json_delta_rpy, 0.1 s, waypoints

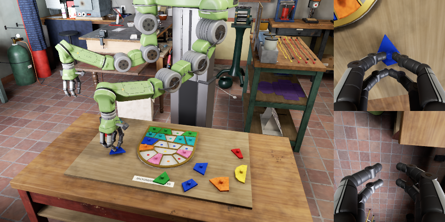R 441 -459 107, 0 0 -100, 90 44 0, 26, tips 18 -21 146, 18 21 147, -18 21 146, -18 -21 146. L 625 20 47, 0 0 -100, 99 11 0, 8, tips 18 11 146, 18 -12 147, -18 -7 144, -18 5 143. Base. Camera 1224 714 716, -72 -49 -49, -56 83 -1

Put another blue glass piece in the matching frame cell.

{"right": {"position": {"x": -0.6, "y": 0.4, "z": 0.2}, "rotation": {"roll": 0.0, "pitch": 0.1, "yaw": 0.1}, "thumb": {"thumb_x": 0.0, "thumb_y": -0.7, "thumb_z": 0.0}, "index": {"index_x": 0.0, "index_y": 0.7, "index_z": 0.0}, "middle": {"middle_x": 0.0, "middle_y": -0.8, "middle_z": -0.2}, "ring": {"ring_x": 0.0, "ring_y": 0.3, "ring_z": 0.2}}, "left": {"position": {"x": -5.0, "y": 7.0, "z": 17.1}, "rotation": {"roll": 0.1, "pitch": 0.1, "yaw": 5.5}, "grip": 0.00, "thumb": {"thumb_x": 0.0, "thumb_y": -13.8, "thumb_z": -6.6}, "index": {"index_x": 0.0, "index_y": 21.2, "index_z": -9.8}, "middle": {"middle_x": 0.0, "middle_y": 13.0, "middle_z": -6.8}, "ring": {"ring_x": 0.0, "ring_y": -12.5, "ring_z": -6.4}}, "base": {"forward": 0.0, "left": -0.1, "turn_left": 0.0}}
